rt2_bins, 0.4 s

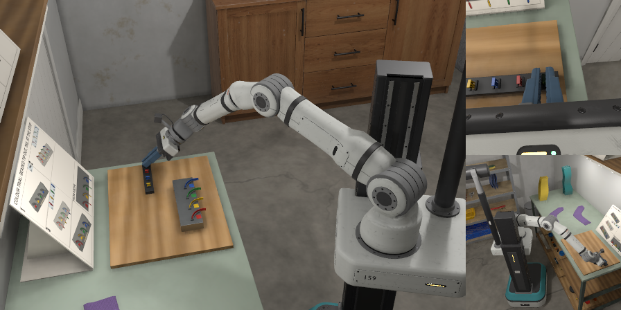R -238 -759 824, 29 -72 -63, -92 -38 0, 7. Base. Camera 1151 -165 1877, -80 -17 -57, -19 98 -4

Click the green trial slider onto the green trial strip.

0 128 128 133 128 128 128 255 128 128 128
